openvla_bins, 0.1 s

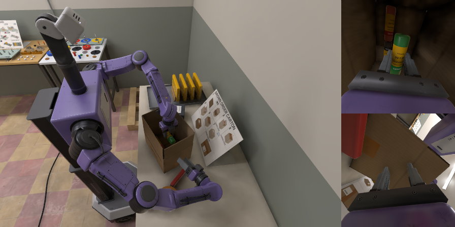R 67 256 896, -60 -49 63, -60 -24 -76, 49. L -13 129 991, -1 69 72, 86 -36 36, 33. Base. Camera 961, 1 -69 -72

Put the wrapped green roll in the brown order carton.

128 128 128 128 128 128 134 128 139 140 128 128 128 81 128 128 128
